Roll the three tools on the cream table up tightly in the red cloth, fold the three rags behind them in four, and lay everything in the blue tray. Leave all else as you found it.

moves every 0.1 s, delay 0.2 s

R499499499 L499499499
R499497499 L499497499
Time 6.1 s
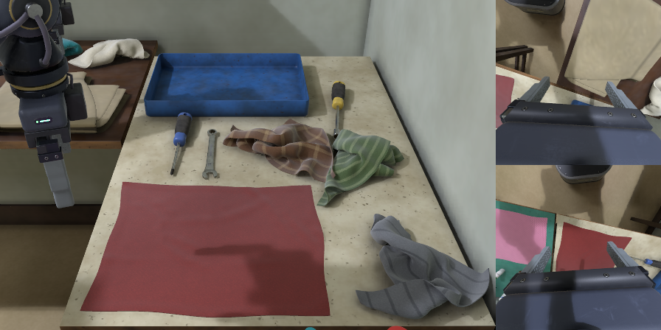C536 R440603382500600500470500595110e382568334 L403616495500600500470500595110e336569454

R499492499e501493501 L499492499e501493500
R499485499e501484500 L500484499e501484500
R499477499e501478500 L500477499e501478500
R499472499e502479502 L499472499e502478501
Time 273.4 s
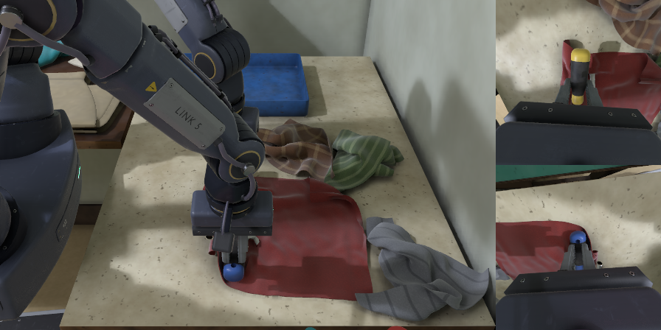C536 R495646386500599515400500501013e457527347 L491640434501600508599500484028e446524459

L498499505
L498499505
L498499504
hold
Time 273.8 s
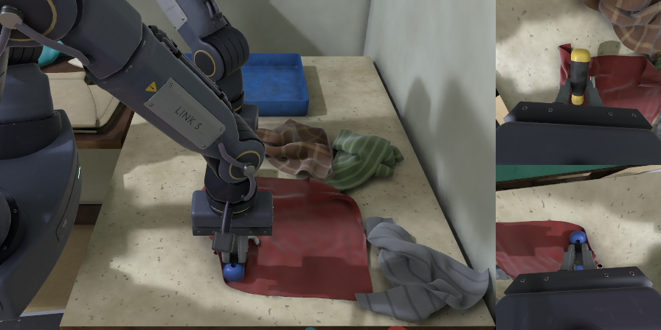C536 R495646386500599515400500501013e457527347 L491640436501600508599500484028e445524460

hold
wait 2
R498507499 L499498500
R498505499 L499496501
R498501499 L499492502
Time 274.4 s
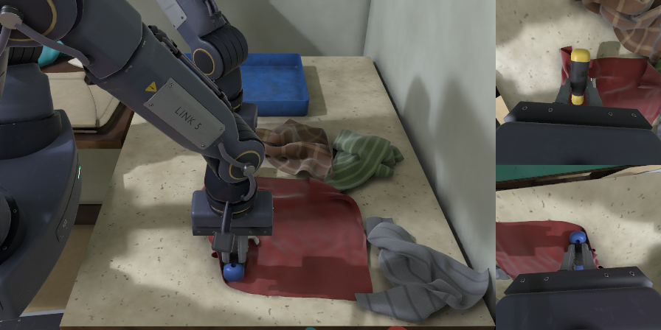C536 R495646386500599515400500501013e457527347 L490640437501600508599500484028e445524461

R498496500 L500489502
R498490500 L500487504499499500500
R499485500 L501485506
R500482500499500500500 L503484510498498500500
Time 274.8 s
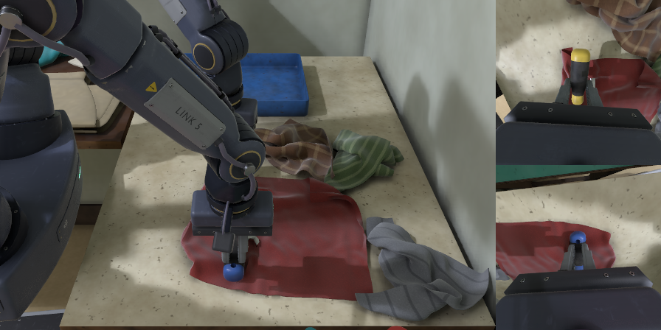C536 R495645386500599515400500501013e456526346 L491637438501600508599500484028e443522463

R502482500 L506485512497497500500
R503481500499500500500 L508486515496496500500
R503481499498500500500 L510486515496495500500
R502483500 L509487514496495500500
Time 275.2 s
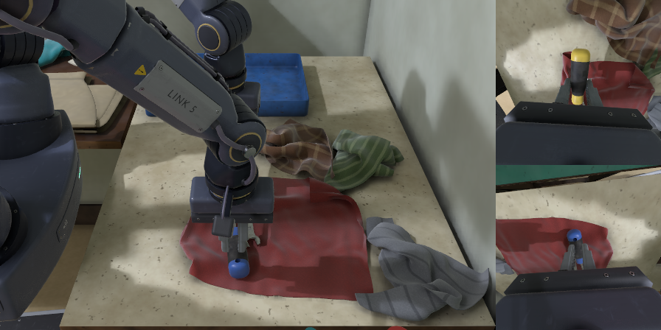C536 R496638386500599514400500501013e452523345 L493631442501600505599500487028e440520468

R502485500 L508488513497496500500
R501489500499500500500 L505491510498497500500
R500493500 L503494506
hold
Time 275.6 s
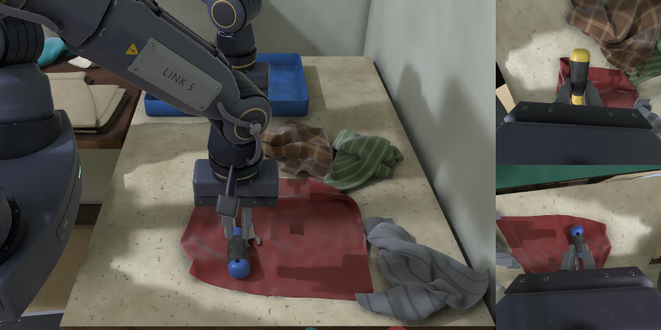C536 R497632386500599512400500501013e449521345 L497626447500600501600500493028e439519473

hold
hold
L501501498499500500500
L503503496
L507507491500499500500
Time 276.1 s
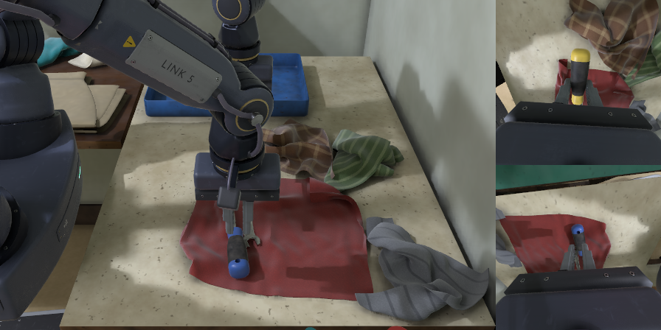C536 R497631386500599512400500501013e449520345 L497625448500600500600500494028e439520474

L511510488
L515514484500499500500
L517515482
L518516481499498499500
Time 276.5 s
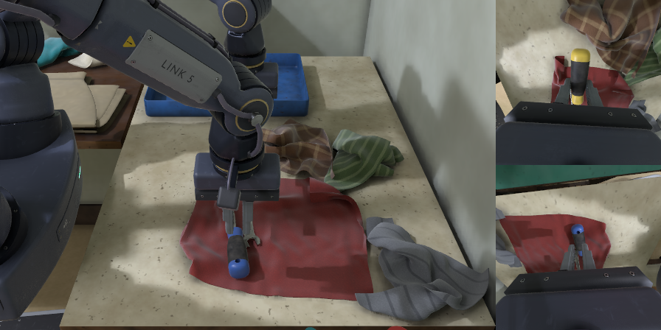C536 R497631386500599512400500501013e449520345 L501628444500600500600500495028e445523470

L518516481
L518516482500498500500e518519481
L517516482500499500500
L516516483
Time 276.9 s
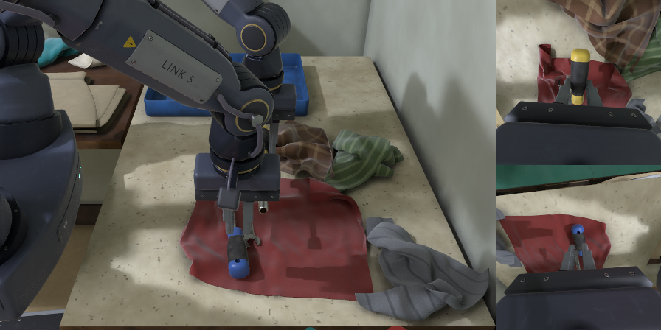C536 R497631386500599512400500501013e449520345 L509635437500600500600500497028e453531463

L514517484499499499500
L510518488
L506518492
L504517495
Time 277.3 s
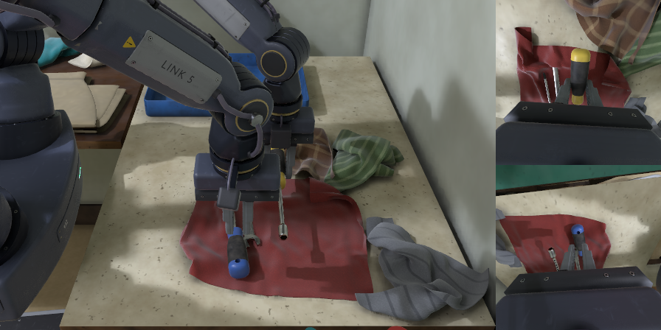C536 R497631386500599512400500501013e448520345 L516644429500600500600500499028e458538457

L502515496500500500500
L500510498
L499505499
L499502500
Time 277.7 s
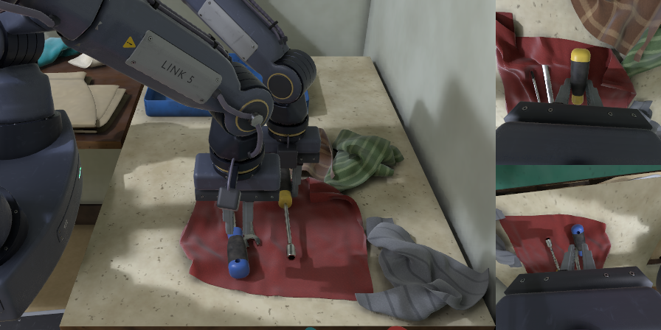C536 R497631386500599512400500501013e448520345 L517650427500600500600500499028e461543455

hold
hold
hold
hold
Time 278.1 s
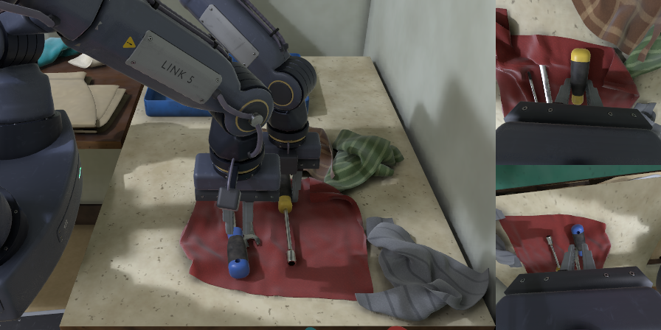C536 R497631386500599512400500501013e449520345 L517651427500600500600500499028e462544455

L499501501
L499502501
L499503501
hold
L499499500
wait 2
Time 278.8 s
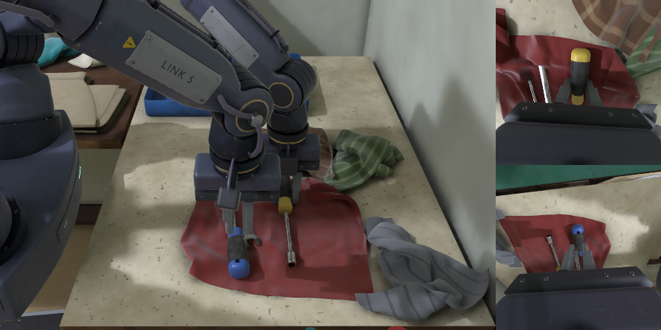C536 R497631386500599512400500501013e449520345 L517652427500600500600500499028e462544455

hold
L499499501
hold
R499499500500500500507 L499499501500500500514
L499499500500500500511
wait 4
